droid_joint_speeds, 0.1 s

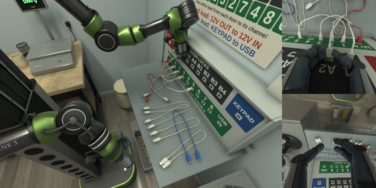R joints -9 -51 140 -42 -71 -77, 248 -261 166, 36 8 -93, -21 98 0, 23, tips 0 -21 146, 12 20 147, -12 20 147. L joints -14 29 78 -36 -105 -86, 646 132 212, 12 -10 -99, 5 99 -10, 9, tips 0 14 143, 12 -13 146, -12 -12 146. Torso joints 822. Base. Camera 267 -428 657, 16 62 -76, 95 -31 -5

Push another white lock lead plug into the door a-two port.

[0.00, 0.00, 0.00, 0.00, 0.00, 0.00, 0.81, 0.000, 0.000, 0.000, 0.000, 0.000, 0.000, 0.000, 0.000, 0.000, 0.01, 0.02, -0.07, 0.01, 0.04, 0.02, 1.00, 0.000, 0.000, 0.000, 0.000, 0.000, 0.000, 0.000, 0.000, 0.000, 0.000, 0.000, 0.000, 0.00]
